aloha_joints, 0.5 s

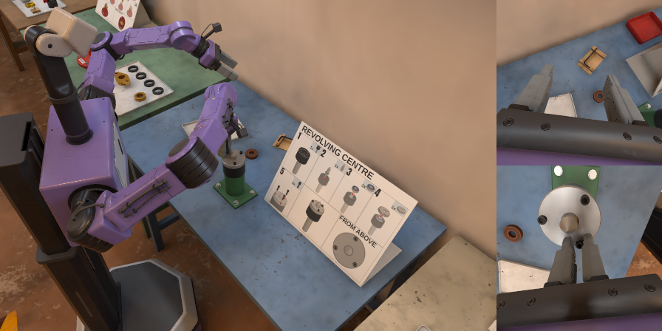R joints 125 7 68 91 100 90 96, 436 52 979, 0 0 -100, -76 -65 0, 14. L joints 138 84 66 124 61 75 11, 529 315 1101, 75 -15 -65, -19 -98 0, 68. Torso joints 681. Base. Camera 281 -899 1883, 17 68 -71, 97 -25 -1
[2.415, 1.475, 1.145, 2.163, 1.065, 1.315, 0.195, 0.72, 2.183, 0.123, 1.187, 1.591, 1.738, 1.565, 1.667, 0.15, 0.681, 0.000, 0.000, 0.000]

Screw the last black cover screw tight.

[2.415, 1.475, 1.146, 2.164, 1.065, 1.315, 0.196, 0.72, 2.147, 0.152, 1.229, 1.612, 1.667, 1.601, 0.367, 0.15, 0.682, 0.000, 0.000, 0.000]
